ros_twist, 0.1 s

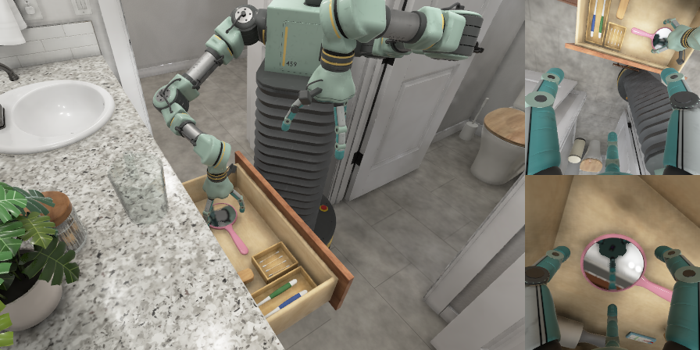R 474 -192 734, 0 0 -100, 70 71 0, 131, tips 0 -74 147, 64 37 146, -64 37 146. L 528 88 1134, 0 0 -100, 0 -100 0, 142, tips 0 82 147, 71 -41 147, -71 -41 147. Camera 1124 70 1516, -73 -14 -67, -22 97 4

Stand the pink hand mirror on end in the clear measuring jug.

right_twist: {linear: {x: -0.001, y: 0.000, z: -0.026}, angular: {x: 0.00, y: 0.00, z: 0.00}}
right_gripper: {position: 0.132}
right_thumb: {thumb_x: 0.000, thumb_y: 0.000, thumb_z: 0.000}
right_index: {index_x: 0.000, index_y: 0.000, index_z: 0.000}
right_middle: {middle_x: 0.000, middle_y: 0.000, middle_z: 0.000}
left_twist: {linear: {x: 0.000, y: 0.000, z: 0.000}, angular: {x: 0.00, y: 0.00, z: 0.00}}
left_gripper: {position: 0.142}
left_thumb: {thumb_x: 0.000, thumb_y: 0.000, thumb_z: 0.000}
left_index: {index_x: 0.000, index_y: 0.000, index_z: 0.000}
left_middle: {middle_x: 0.000, middle_y: 0.000, middle_z: 0.000}
